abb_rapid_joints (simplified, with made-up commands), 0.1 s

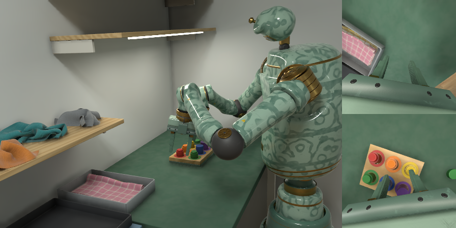R joints 37 35 -38 126 86 -132 90, 446 -182 93, 33 7 -94, 19 -98 0, 51. L joints 65 36 -57 117 110 -136 26, 470 164 151, 21 0 -98, -98 0 -21, 51. Torso joints 311. Base. Camera 331 1336 579, 13 -96 -24, -99 -12 -5
T_ROB_R: MoveAbsJ [37.1,35.0,-38.2,126.0,85.7,-131.7,89.9], v10, fine, tool0;
T_ROB_R: g_MoveTo 50.6;
T_ROB_L: MoveAbsJ [65.0,36.3,-56.6,116.6,110.1,-136.2,26.0], v10, fine, tool0;
T_ROB_L: g_MoveTo 50.5;
Set_torso [310.6];
Set_base [0.0,0.0,0.0];

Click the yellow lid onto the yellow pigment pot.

T_ROB_R: MoveAbsJ [33.9,37.1,-31.8,123.6,80.9,-125.6,81.5], v300, fine, tool0;
T_ROB_L: MoveAbsJ [64.9,36.2,-56.5,116.4,109.9,-136.1,25.8], v10, fine, tool0;
Set_base [0.0,-0.2,0.0];
